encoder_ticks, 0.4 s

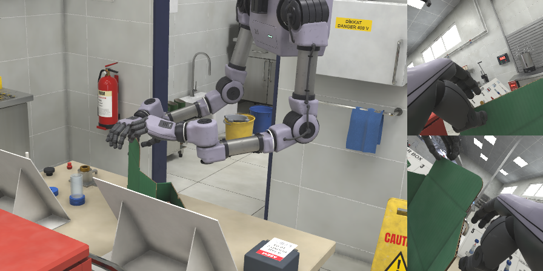R joints 6 4 66 -93 44 85, 538 -99 210, 39 42 -82, 60 56 57, 64, tips 15 8 124, 24 86 126, 5 86 126, -14 86 122, -36 86 109. L joints -6 2 90 -89 27 105, 524 113 315, 57 -49 -66, -71 11 -70, 31, tips 15 -24 124, 22 -69 125, 5 -71 125, -13 -70 122, -33 -70 109. Torso joints 792. Base. Camera 806 1745 857, -27 -91 -30, -96 28 4
2118,2094,2794,986,2553,3011,64,15,8,124,24,86,126,5,86,126,-14,86,122,-36,86,109,1980,2067,3067,1033,2360,3240,31,15,-24,124,22,-69,125,5,-71,125,-13,-70,122,-33,-70,109,792,0,0,2048

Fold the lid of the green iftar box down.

2115,2087,2788,990,2544,2998,64,15,8,124,24,86,126,5,87,126,-14,87,122,-36,86,109,1984,2042,2999,1169,2370,3061,20,15,-30,124,22,-64,126,5,-66,126,-13,-64,122,-32,-64,109,792,0,0,2048
